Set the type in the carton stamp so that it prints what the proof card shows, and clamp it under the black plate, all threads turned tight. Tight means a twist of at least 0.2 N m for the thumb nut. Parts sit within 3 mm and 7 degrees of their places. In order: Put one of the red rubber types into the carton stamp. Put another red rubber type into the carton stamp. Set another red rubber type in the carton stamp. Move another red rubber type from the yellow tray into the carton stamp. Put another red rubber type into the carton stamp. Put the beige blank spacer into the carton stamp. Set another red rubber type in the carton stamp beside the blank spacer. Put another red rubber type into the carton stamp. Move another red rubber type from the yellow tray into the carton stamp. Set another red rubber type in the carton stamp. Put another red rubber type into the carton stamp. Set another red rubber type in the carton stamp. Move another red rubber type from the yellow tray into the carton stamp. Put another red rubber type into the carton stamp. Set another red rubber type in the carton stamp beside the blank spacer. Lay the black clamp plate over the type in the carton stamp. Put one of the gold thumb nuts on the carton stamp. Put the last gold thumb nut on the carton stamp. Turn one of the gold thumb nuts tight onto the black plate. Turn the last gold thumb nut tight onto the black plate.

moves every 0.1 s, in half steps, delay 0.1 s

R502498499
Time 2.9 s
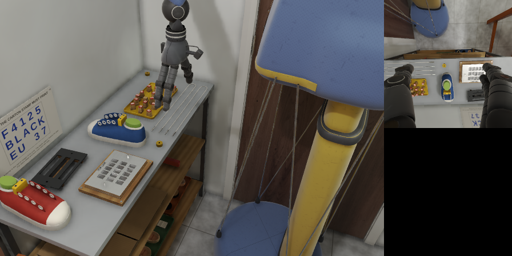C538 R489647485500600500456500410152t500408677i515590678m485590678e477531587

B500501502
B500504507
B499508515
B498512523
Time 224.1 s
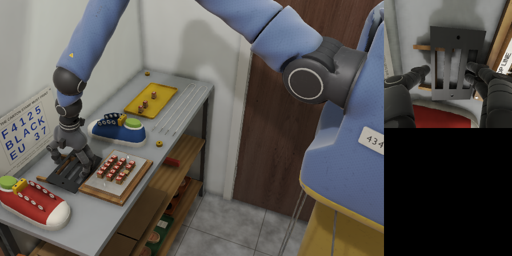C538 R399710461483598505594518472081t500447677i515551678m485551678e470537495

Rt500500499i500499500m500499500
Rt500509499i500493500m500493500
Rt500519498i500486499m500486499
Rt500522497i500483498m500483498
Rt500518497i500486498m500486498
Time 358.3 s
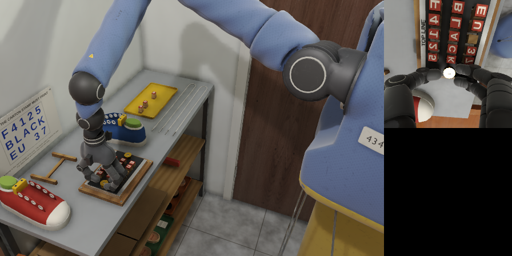C538 R432708438500600501595500468024t500476658i515523659m485523660e473556515

Rt500508495i500494497m500493496
R502498499t500513492i500490494m500489494
Ri500489495m500489494
R502496499498502501500m500488494
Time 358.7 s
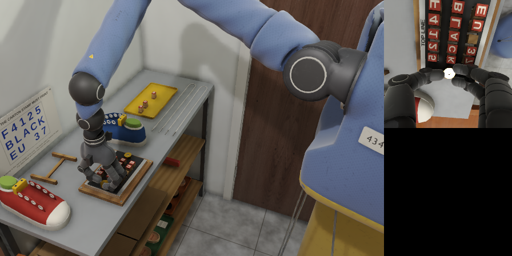C538 R432708438500600501595500468015t500482657i515519659m485519660e473557515

R503496501498512501500t500513492i500488494m500487493
R503496501500524500500
R503498501500530500500
R502498499500532500500
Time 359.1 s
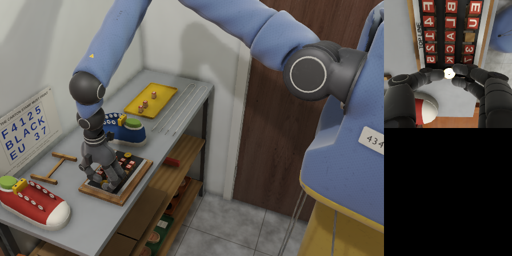C538 R433708438500600500590500457014t500482658i515518660m485519660e474557516

R502496499500532500500
R502496499500532500500
R502498499500532500500
R502498499500530500500t500510494i500492495m500490495
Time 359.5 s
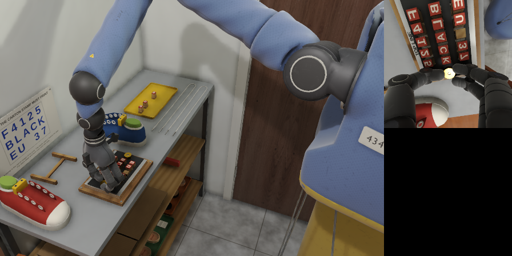C538 R433708438500600500579500438014t500482658i515518660m485519660e474558517

R502498499500520500500t500504498i500497498m500496498
Rt500499500i500501500m500501500
Rt500497500i500503500m500502500
Rt500496500i500505500m500503500
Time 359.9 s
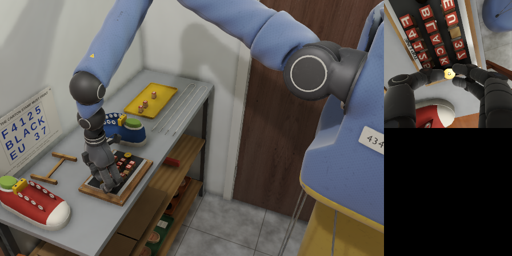C538 R433708438500600501572501431015t500482658i515518660m485520660e474558517

Rt500495500i500505500
Rt500495501i500506500
Ri500502500
R503496501500498500500t500498501
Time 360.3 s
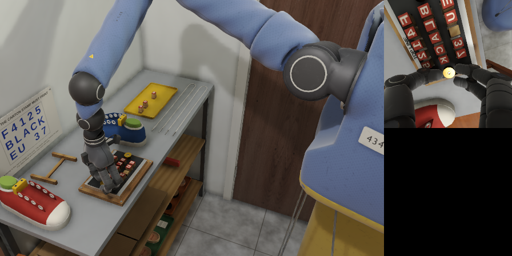C538 R432708438500600501571500430023t500477657i515523660m485523660e474559517

R503496501500476500500
R503498501500452500500
R502498499498442501500
R503496497498444501500t500504501i500496501m500496500
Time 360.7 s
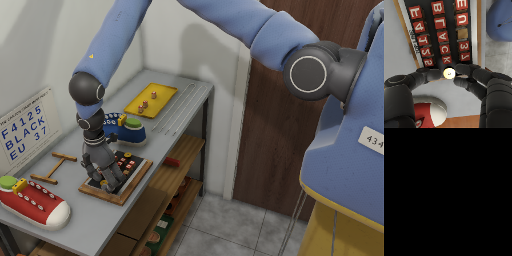C538 R432708438500600501586500448025t500476658i515523660m485523660e473558516

R504496499500464500500t500505501i500490501m500495500
Ri500495500m500495500
R502496499500498500500t500504500i500494500m500495500
Rt500498499i500499499m500495500
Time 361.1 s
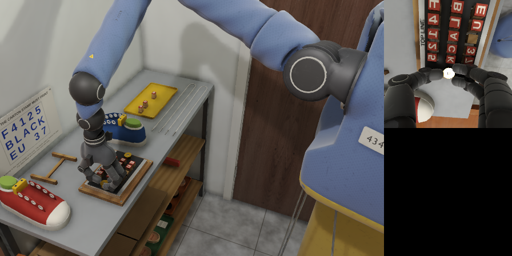C538 R433708438500600500595500468016t500480659i515518661m485518660e473557516

Rt500501498i500496498m500498499
Rt500508495i500492495m500494496
Rt500514492i500487493m500489493
R501498502500502500500t500514492i500486492m500488493
R501498502500512500500t500515492i500484492m500486493
R501496502500524500500
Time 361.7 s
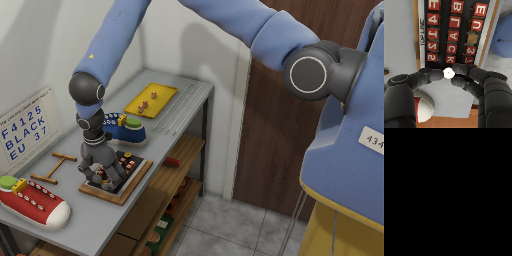C538 R433708438501600500594500467014t500481658i515518661m485517660e473557516

R503498501499532503500i500485492m500487493
R503498501499534503500t500514492
R500498500500532500500t500513493i500487493
R500498500500532500500i500488493
